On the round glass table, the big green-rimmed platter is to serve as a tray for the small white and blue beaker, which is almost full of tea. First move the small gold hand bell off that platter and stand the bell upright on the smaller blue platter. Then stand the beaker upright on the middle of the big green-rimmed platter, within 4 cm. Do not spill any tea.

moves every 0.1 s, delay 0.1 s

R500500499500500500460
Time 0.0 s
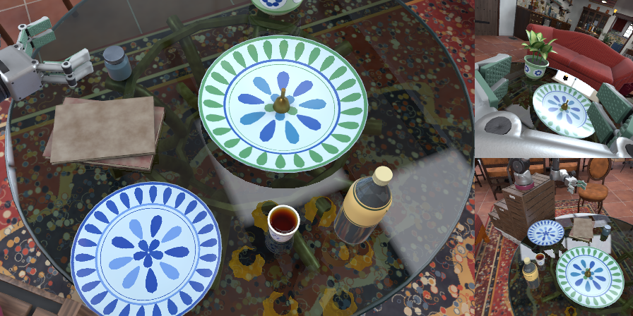C561 R421659407568513572573498431112

R504504501500501501460
R511510503499501502460
R521518506497502504500
R531525509496504506500
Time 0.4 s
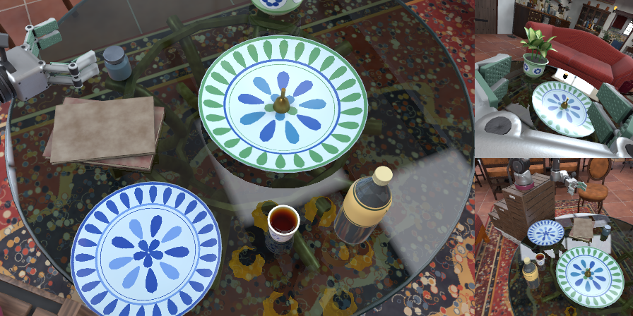C561 R425662408569515571572499430111

R537531512495505507460
R539533513494505507478
R539533512494504507500
R539533512494504508500
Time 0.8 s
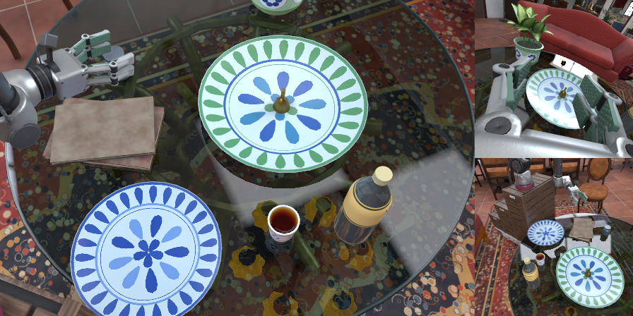C561 R441676413572527564567500425072

R540533513494505508500
R540533513495505508500
R539533512495505508500
R539533512494505507500
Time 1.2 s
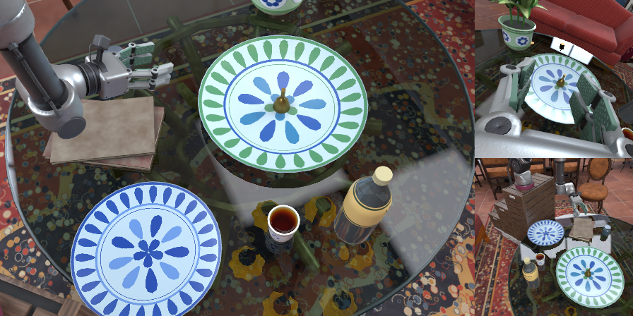C561 R458690419573540556561501421062

R539532513494505507500
R539532513494504508500
R539532513495504508500
R539533513495505508500
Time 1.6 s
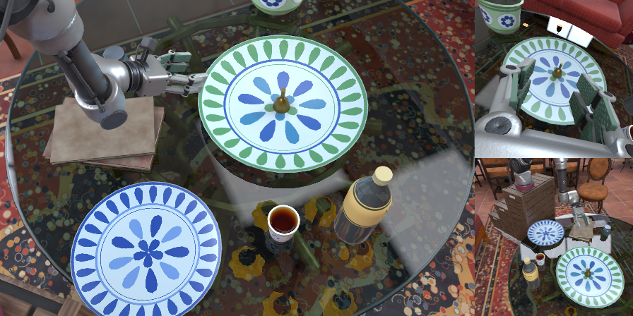C561 R476704425571552547555501416062

R539533513496504506500
R539532513497502504500
R539532513
R538532514
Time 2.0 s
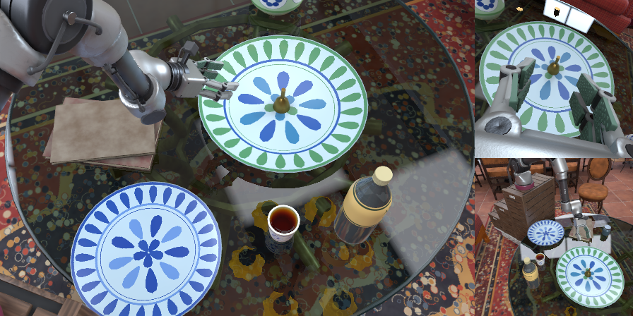C561 R493719431569560540550500414062

R538532515500500500500
R539532516
R537531516
R536530516
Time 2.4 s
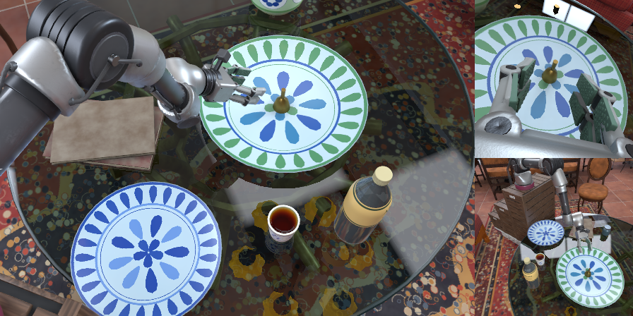C561 R510733437569561539550500413062

R529525515
R521519511
R511510507
R503503503
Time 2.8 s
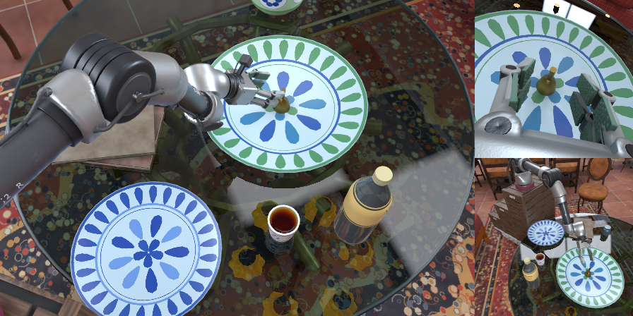C561 R522743443569561540550500413063

hold
hold
hold
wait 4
R504504503
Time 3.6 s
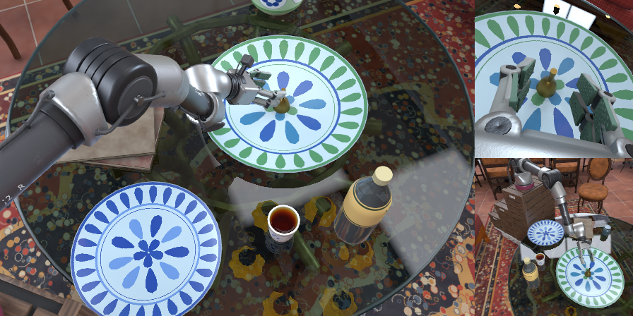C561 R522743443569560540550500413062

R509508507500500501500
R516515510499499502500
R521518512499499502500
R518516510
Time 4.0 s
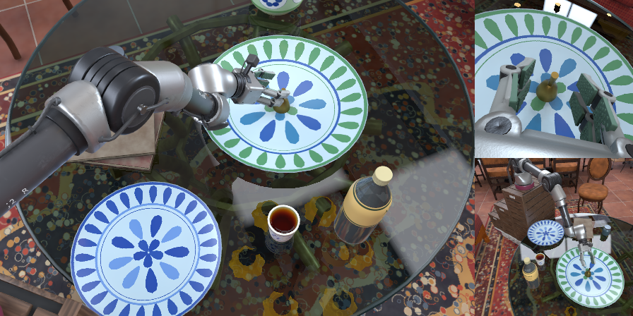C561 R527747446568562540551500414062

R512510507500500500500
R506505503500500500500
R502502501
hold
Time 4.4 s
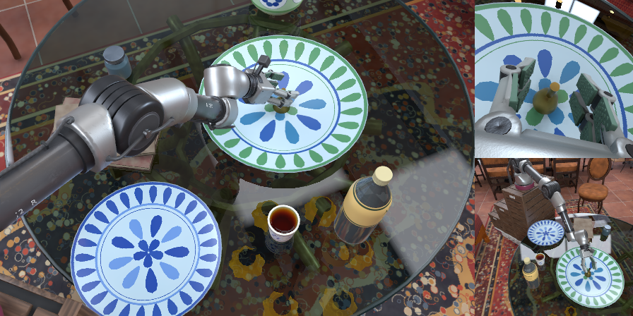C561 R532752449567563539551500414063

hold
R499499499500500500460
R499499499500500500460
R500499500500500500460
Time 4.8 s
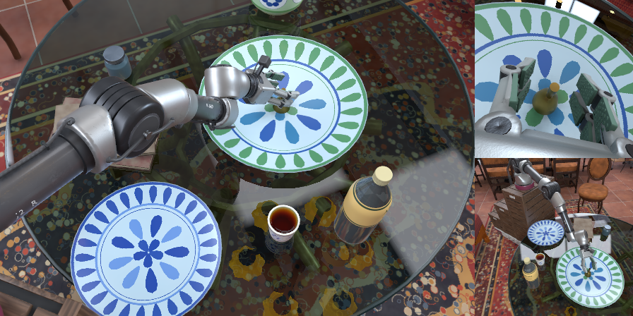C561 R533752449567563540551500414063

R500500500
R499500500500500500460
R499500499500500500460
R500499499500500500478
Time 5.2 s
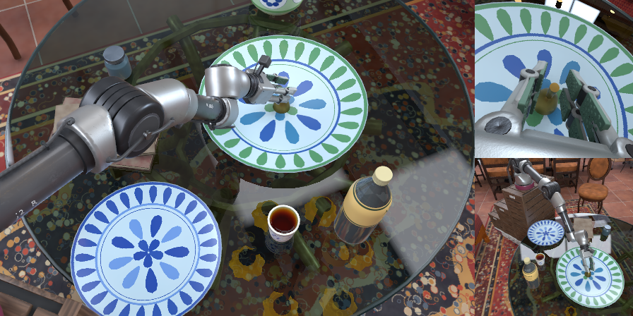C561 R533752449567563539551500414022

hold
hold
R499500500
hold
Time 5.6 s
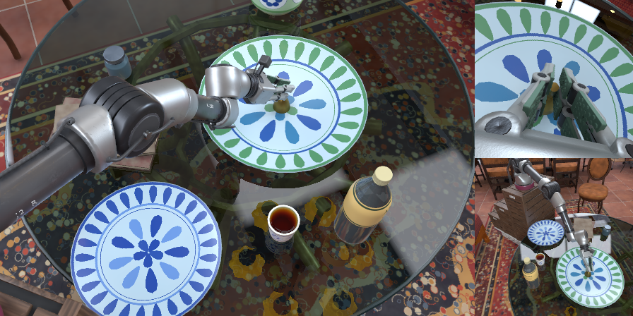C561 R533752449567563539551500414011

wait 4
R500500499
hold
hold
hold
R499490498500500499500
R498480496
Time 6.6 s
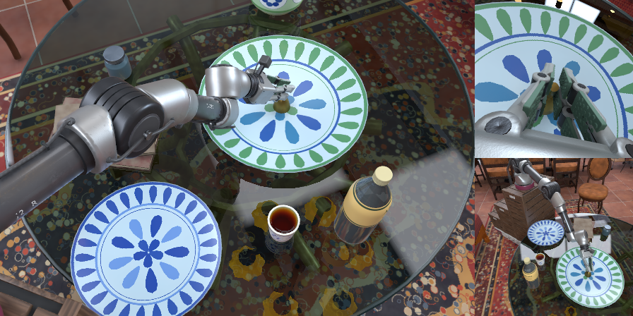C561 R533752449567563539551500414011

R494466492
R489460486500502501500
R482459478500505501500
R475467469499507500500
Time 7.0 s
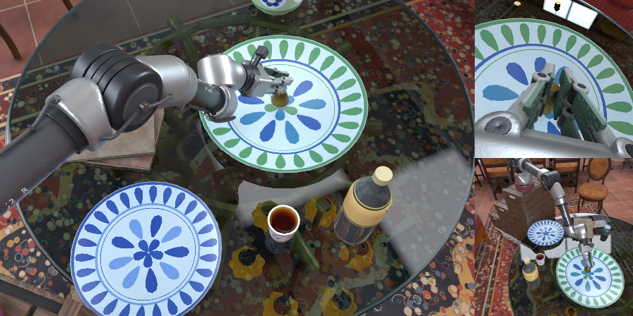C561 R530737445568563539549501413011

R471476463499509500500
R469484460500510500500
R467491458500511500500
R466496457499511500500
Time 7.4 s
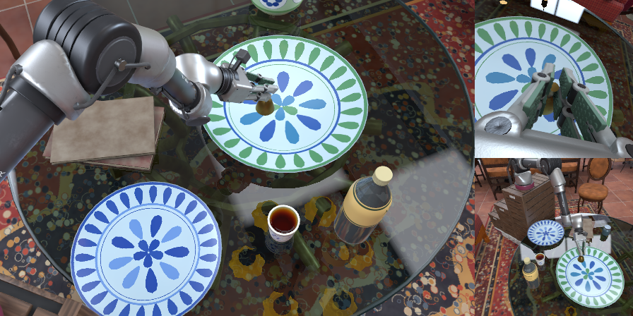C561 R517728429572562530538501408011

R467499457499511500500
R467500457499511500500
R466501457499511500500
R466501456500511500500
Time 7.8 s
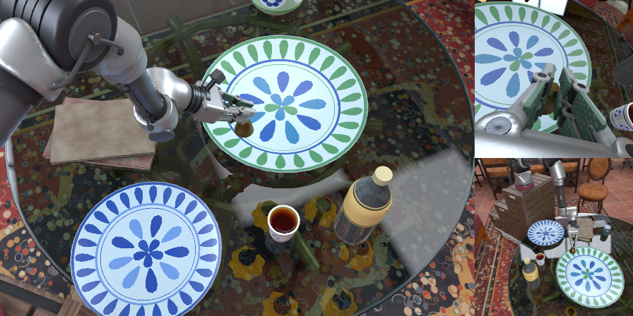C561 R503727411575563519524500403011

R466501457500510500500
R466501457499510500500
R466501457499511499500
R466501456500511499500
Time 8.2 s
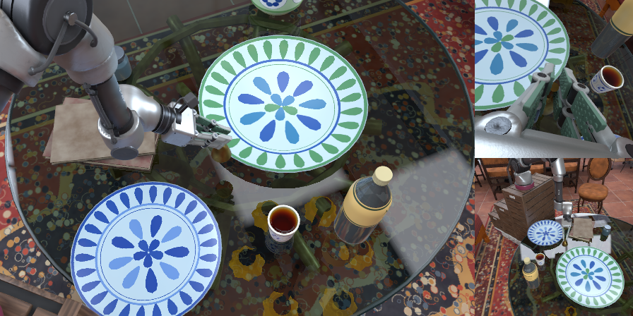C561 R488727393577563508510501400011

R466501456500511500500
R466501457499511500500
R466502457499511500500
R466503457499511500500
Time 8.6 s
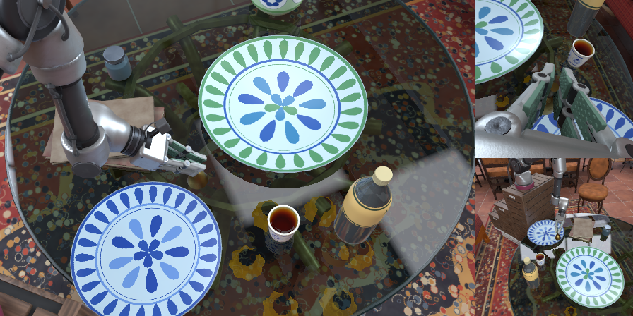C561 R474727375578563496495501400011

R467507457499510500500
R467512458500510500500
R468518459500510500500
R470525462499509500500
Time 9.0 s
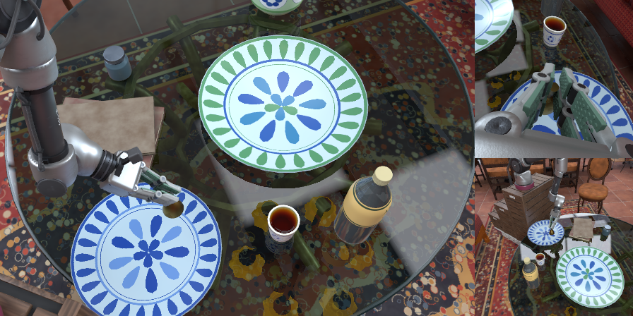C561 R460731357576563485480501402011

R475533468499506500500
R481537475500504500500
R487532484
R493524491
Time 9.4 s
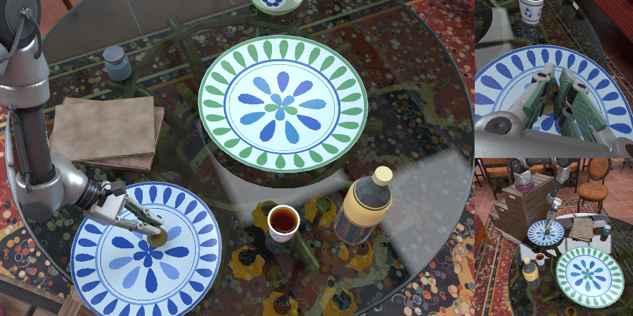C561 R450745344575562479472500404011

R497513496
hold
hold
hold
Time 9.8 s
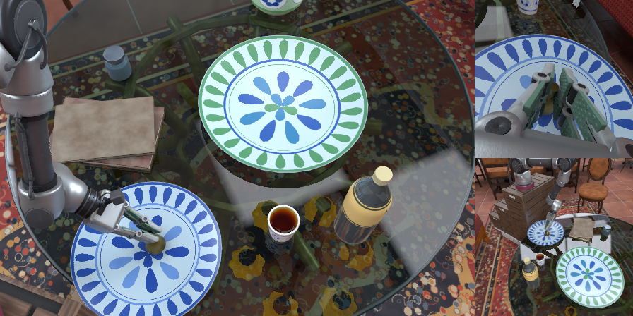C561 R449749343575563479472500404011

hold
R499503499
R499505499
R500506500
R500506500
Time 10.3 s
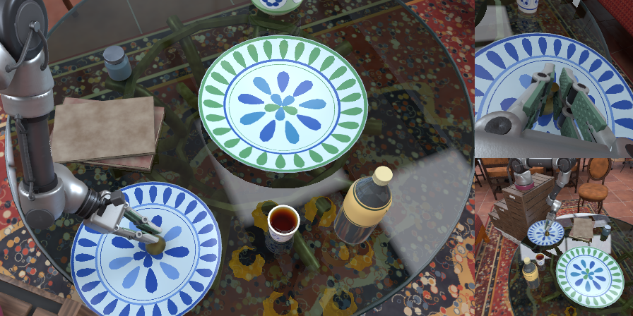C561 R449750343575563479472500404011

R500506500
R500505500
R500500500
hold
hold
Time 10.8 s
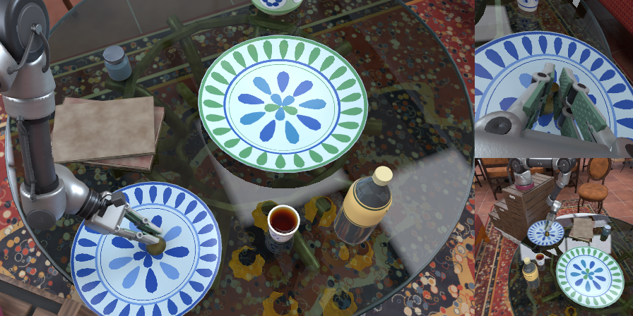C561 R449751343575563478472500404011

hold
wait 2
R499500499500500500529
hold
hold
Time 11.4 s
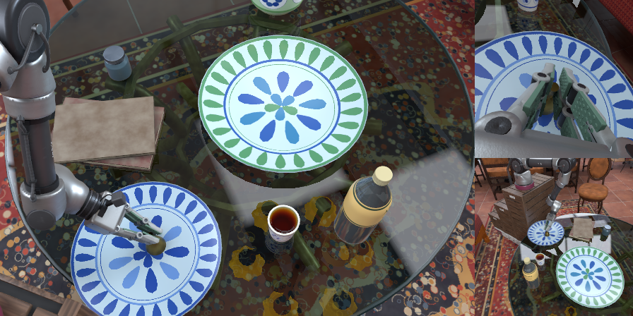C561 R449751343575563479472500404011

R500501500
hold
hold
hold
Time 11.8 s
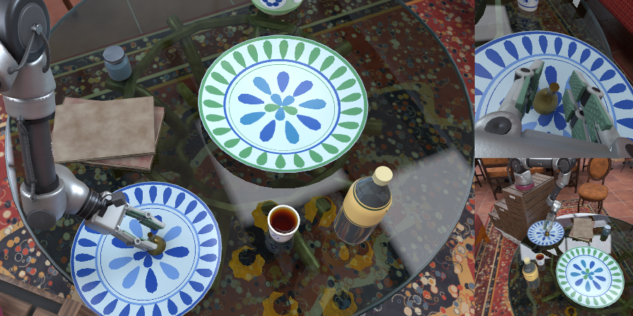C561 R449752343575563479472500404040

hold
R500492499500500500540
R500481500500500500540
R502469500500499500540
R506462500500499500540
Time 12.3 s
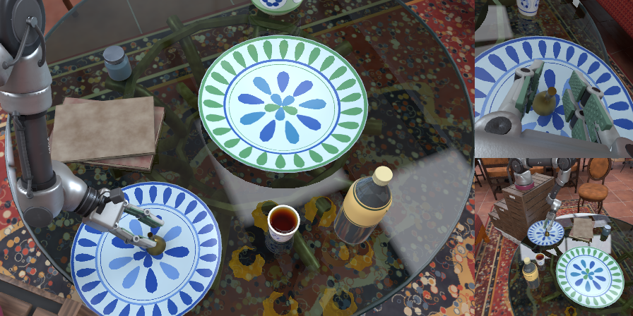C561 R449746343575563479473500404040

R515466501500498500540
R525475503500496500540
R536489505500495501527
R545500506500495501500
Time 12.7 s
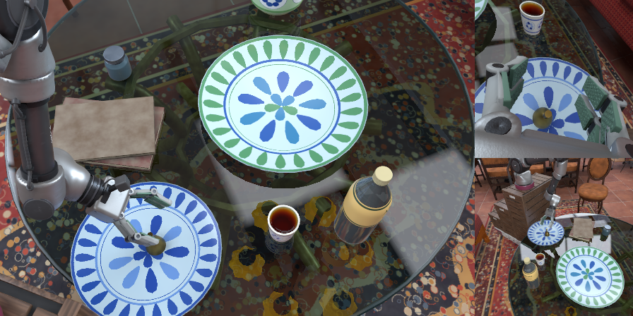C561 R457733344575564482477500403081

R549507507500495501500
R549509507501494501500
R549510507501494501500
R549510507501494500500
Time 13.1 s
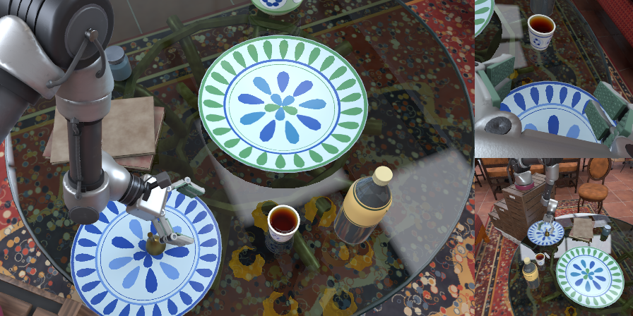C561 R478736348575565488485500401106

R548511507501494500500
R547513507500494501500
R546514506500494501500
R542514506501495501500
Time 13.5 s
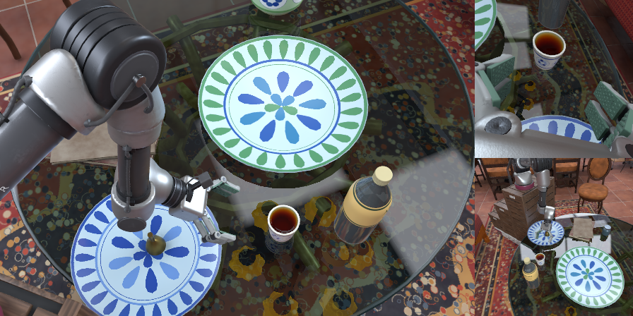C561 R499741351575566494493499400106

R532511505501496501500
R521508503501497501500
R510504501
R502502500500499500500
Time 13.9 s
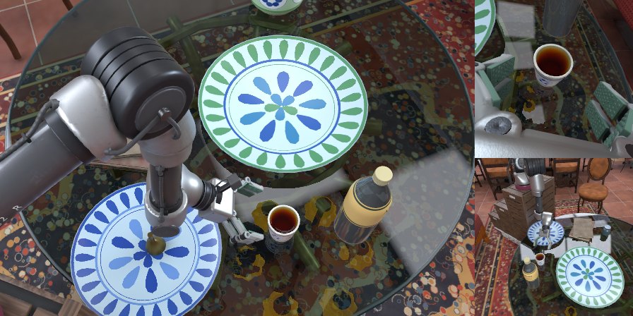C561 R511745352574567498497500400106

hold
R499500500
R500500500
R504504500
R509508500
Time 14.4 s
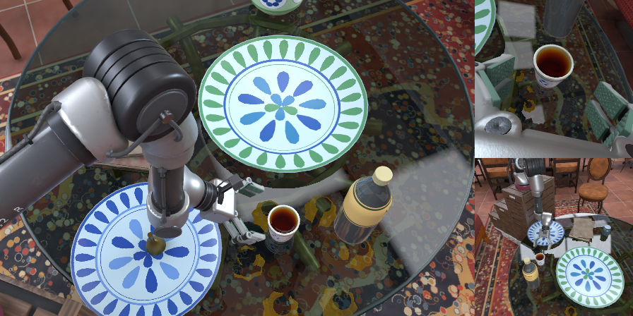C561 R512745352574567499498500400106

R517514500
R523518501
R525521501
R524520501
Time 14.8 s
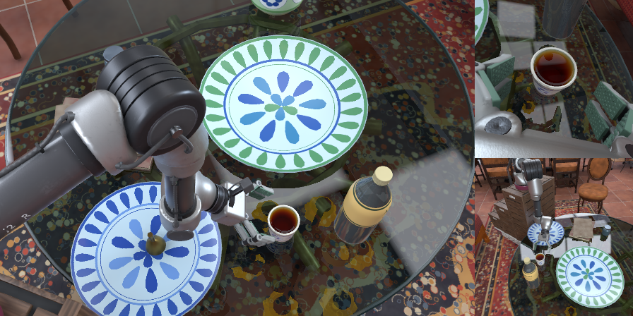C561 R519751353574567498498500400106

R518515500
R512510500
R505505500
hold
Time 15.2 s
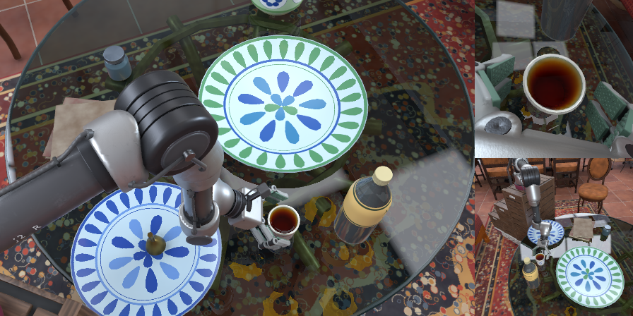C561 R527758353574567498498500400106

hold
R500499500500500500475
hold
hold
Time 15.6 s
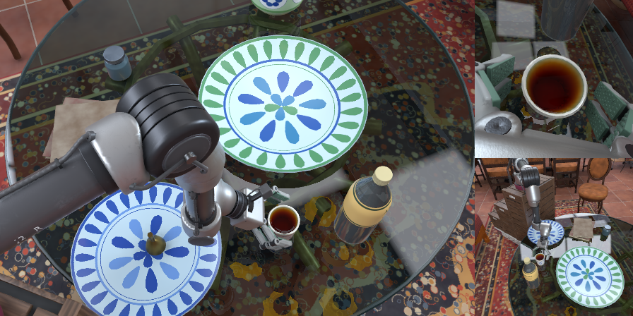C561 R528758353574567498498500400106

hold
hold
hold
hold
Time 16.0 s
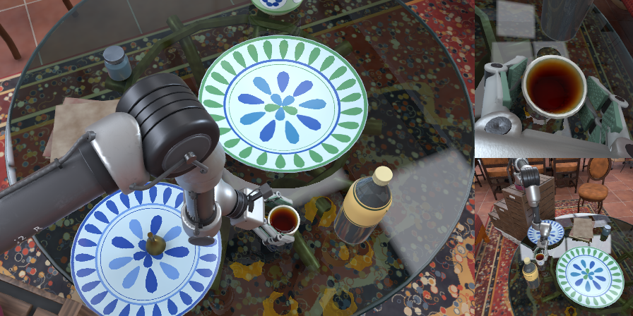C561 R528758353574567498498500400081

hold
R499500499500500499488
hold
R499500500
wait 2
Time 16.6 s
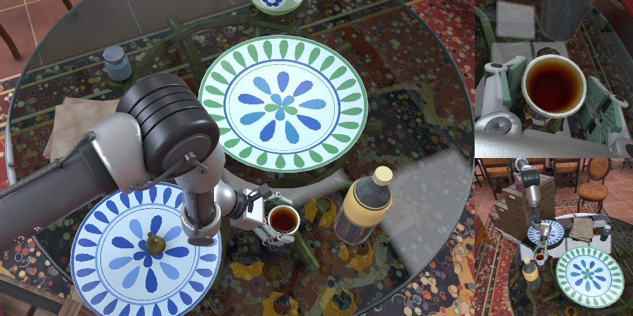C561 R528758353575567498498500400081

hold
R499500499501500500497
hold
hold
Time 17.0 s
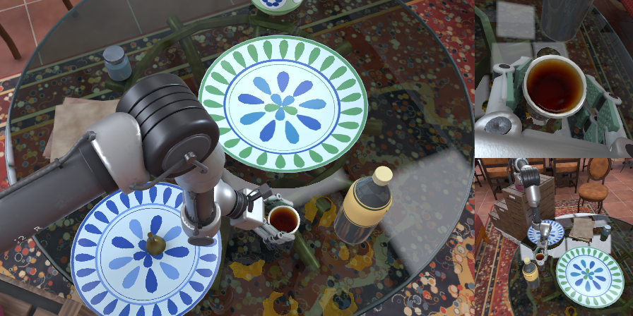C561 R528758353575567499498500400071

R499500500
hold
R499500500500500500492
hold
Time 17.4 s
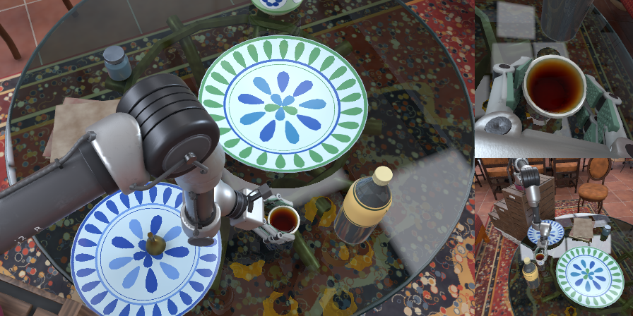C561 R528758353575567499498500400071

hold
hold
hold
R500498500
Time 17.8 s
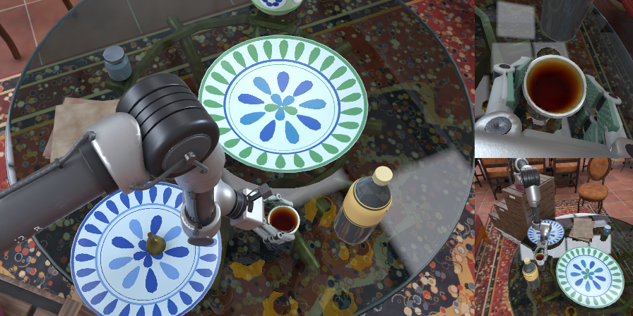C561 R528758353575567499498500400071

R500497501
R500495502
R499493503
R499491503500499500500
